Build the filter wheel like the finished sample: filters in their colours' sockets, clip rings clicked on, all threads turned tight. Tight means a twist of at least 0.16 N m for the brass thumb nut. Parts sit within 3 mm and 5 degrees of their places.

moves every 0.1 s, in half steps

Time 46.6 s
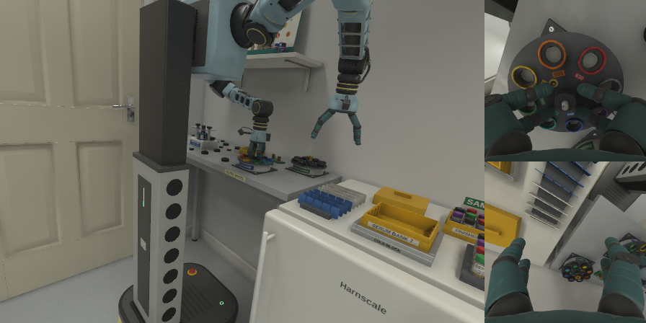C514 R578519440504599517404499528112t519434631i519566631m481566631r481434631e535432375 L523561500499600499525501597027t519521609i519478609m481479609r481522609e475486556

hold
Lt500499500r500499500
Li500501500m500501500r500498500
hold
Lr500499500
Li500501500
hold
L496496502
L498482504502498498500i500501500
L505464512502494496500
L524448528501482492500
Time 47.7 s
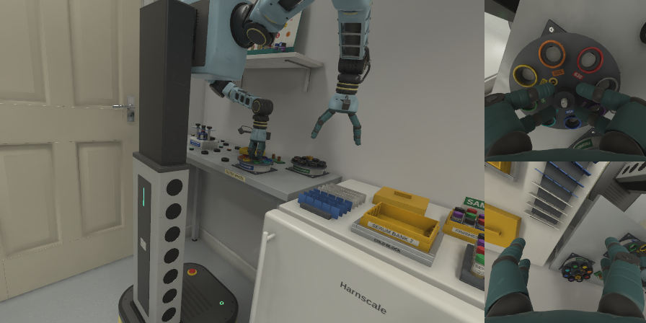C514 R578519440504599517404499528112t519434631i519566631m481566631r481434631e535432375 L523559500500600500524500597024t519520609i519480609m481480609r481520609e475485557

L544442547501470488500
L568456569499452482500
L583478584500440476500
L592510593502432472500
L592536591504430470500
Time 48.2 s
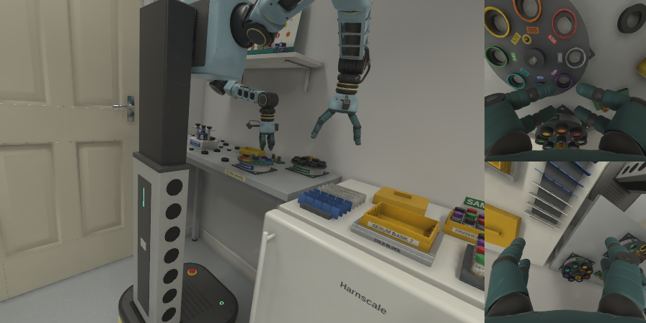C514 R578519440504599517404499528112t519434631i519566631m481566631r481434631e535432375 L536552512511599501494499600024t519520609i519480609m481480609r481520609e473483561

L577558580506438471500
L557572564506448475500
L536570543505464484500
L518558525503478490500
L505538512
